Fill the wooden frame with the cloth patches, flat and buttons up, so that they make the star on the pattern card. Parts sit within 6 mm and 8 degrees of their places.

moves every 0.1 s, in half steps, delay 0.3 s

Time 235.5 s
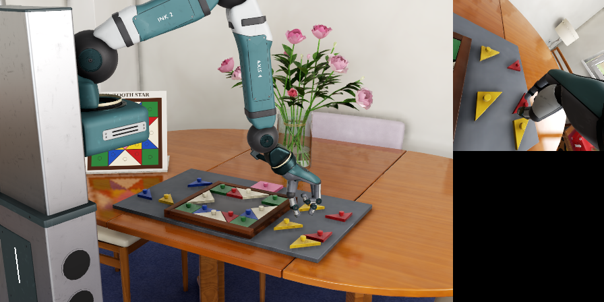C516 R553632575503600491595500530011t515528624i515565626m506543574e504496564

R504514497
hold
hold
hold
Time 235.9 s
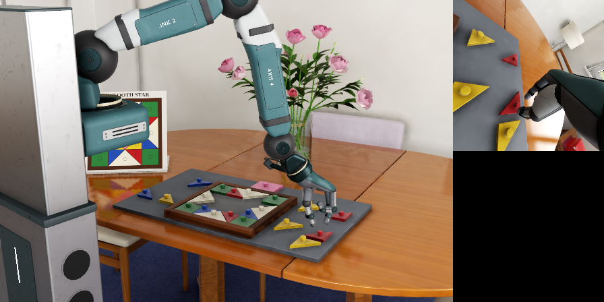C516 R558636572504599487594501534011t515528624i515565626m506543574e506500562

R500516500
R502530500498498500500
R502534500
R500528500t500505500i500494500
R498518500
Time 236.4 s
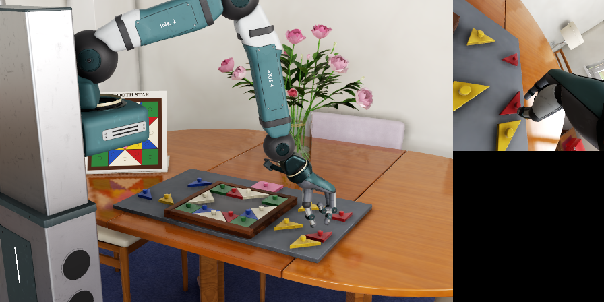C516 R558638572504599487594501534011t515528624i515565626m506543574e507503562

Rt500505500i500493500
Rt500505500i501493500
R500504500t500501500i500496500
Rt501504499i501494498m500500499
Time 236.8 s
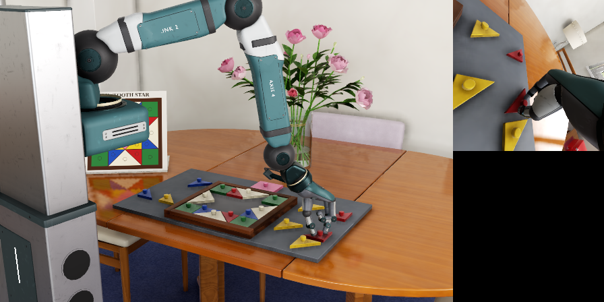C516 R559643572504599486594501535005t515532624i515560626m506543574e508506562

Rt501507498i501492497m501500497
R500500500t501506498i501494497
R498478502498496500500t500505498i501495498m500500497
R495452509494490503500t500504499i500496499m500500497
R483438526480466513500m500500497
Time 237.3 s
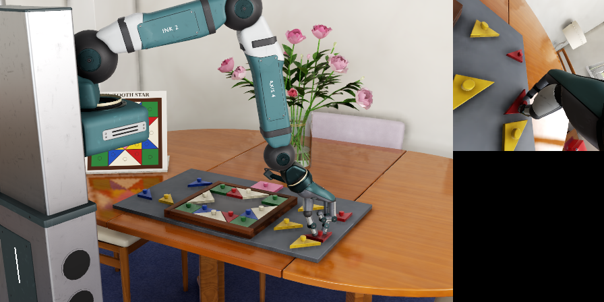C516 R559643572504599486594501535003t515533625i516558626m506543573e508506562

R472440544465442523500i501496499
R463454555458424530500t501503499i501497499
R460468560458416532500
R458478560462412533500i500497499
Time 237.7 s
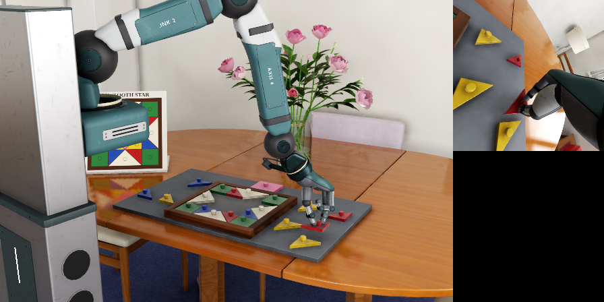C516 R556633575502597477587510549003t515532625i516558626m507543569e503495566

R455484559466412533500t500503499m500500501
R455490559468410535500
R455496559472408534500
R455500557477408535500
